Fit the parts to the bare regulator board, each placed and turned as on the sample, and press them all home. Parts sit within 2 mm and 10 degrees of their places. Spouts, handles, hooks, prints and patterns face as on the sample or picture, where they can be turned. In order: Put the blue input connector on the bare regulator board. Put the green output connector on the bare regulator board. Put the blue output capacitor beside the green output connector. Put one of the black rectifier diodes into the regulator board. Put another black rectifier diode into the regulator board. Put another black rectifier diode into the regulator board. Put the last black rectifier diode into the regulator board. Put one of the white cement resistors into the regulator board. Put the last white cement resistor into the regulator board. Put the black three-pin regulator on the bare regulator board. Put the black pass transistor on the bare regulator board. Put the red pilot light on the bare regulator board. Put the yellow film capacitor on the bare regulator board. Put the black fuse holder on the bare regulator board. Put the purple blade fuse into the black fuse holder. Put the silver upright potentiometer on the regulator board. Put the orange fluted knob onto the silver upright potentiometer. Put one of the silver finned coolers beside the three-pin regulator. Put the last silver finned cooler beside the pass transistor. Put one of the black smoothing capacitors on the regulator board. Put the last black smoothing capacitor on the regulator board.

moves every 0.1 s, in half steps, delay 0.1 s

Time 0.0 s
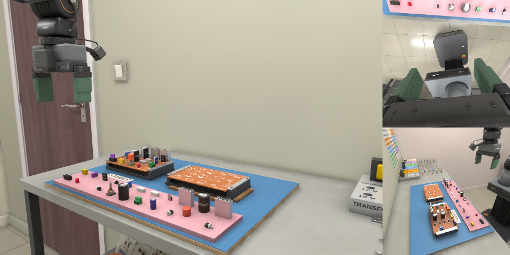C510 R434512408501600500592499460094e401448331

hold
B505500499
B517500495
B534500490
B547499485
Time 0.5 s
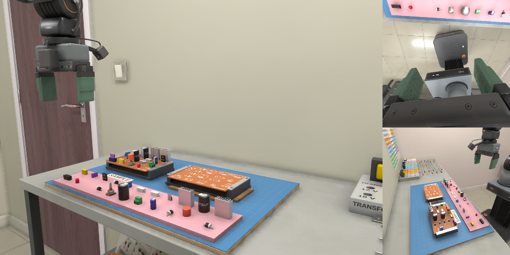C510 R436511411501600500592499460094e402448333

B553499483
B552499485
B545500489
B531500492
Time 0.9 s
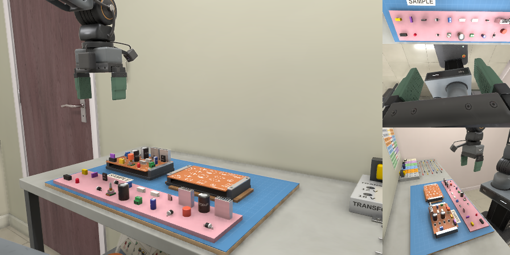C510 R450512429501600500590499456094e411448351

B514500495
hold
hold
hold
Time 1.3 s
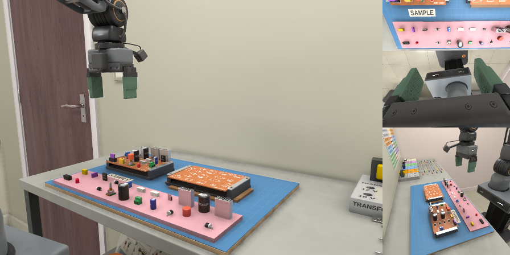C510 R453512433501600500589499455094e415448359

hold
hold
hold
hold
R503500486
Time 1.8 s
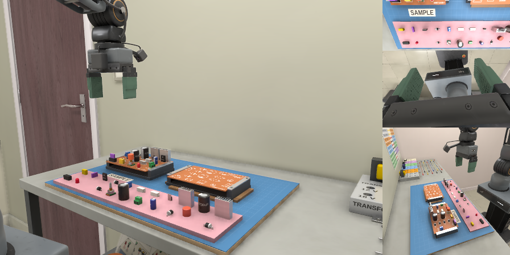C510 R453512433501600500589499455094e415448359

R507498471500500500460
R512498443500500500460
R516500421500500500460
R517500409
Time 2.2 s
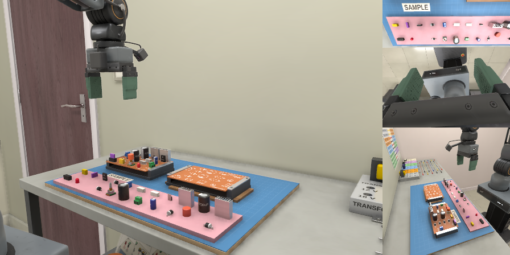C510 R455512425501600500589499455094e413448354

R516498413498500500460
R512500435498500500460
R508502457498500500460
R504502480498502500461
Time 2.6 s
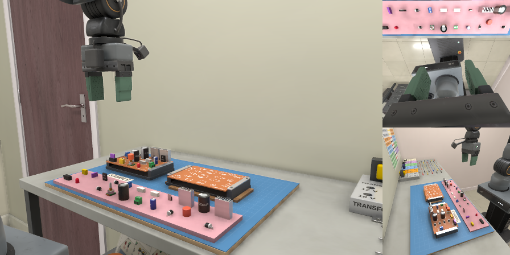C510 R458512409501600500589499455060e406448344

R501500494
R500500500500500500500
hold
hold
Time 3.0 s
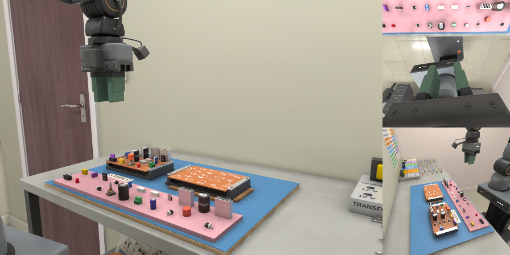C510 R458512408501600500589499454025e405448342

R502506504500494500500
R503514510500484500500
R502528520500472500500
R501542528500462500500
